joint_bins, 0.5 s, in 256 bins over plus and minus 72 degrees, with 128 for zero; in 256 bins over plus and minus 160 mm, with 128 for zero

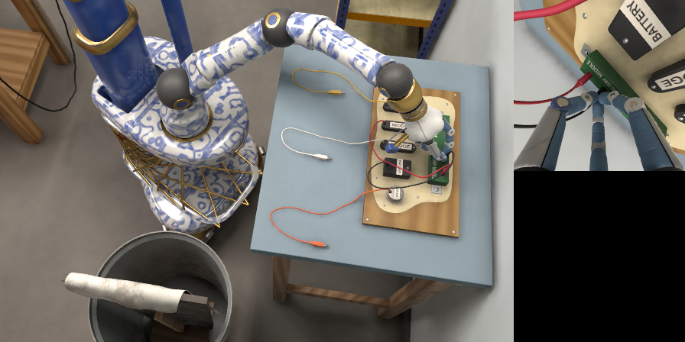R joints 124 -59 92 64 74 62 -141, 727 212 68, 65 8 -75, -50 80 -34, 2, tips 0 -10 146, 6 4 145, -10 3 146. Torso joints 300. Base. Camera 707 -436 1163, -26 29 -92, 80 60 -3

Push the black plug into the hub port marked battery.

128 128 129 129 128 127 127 0 128 129 127 127 127 127 129 128 127 128 128 128 128
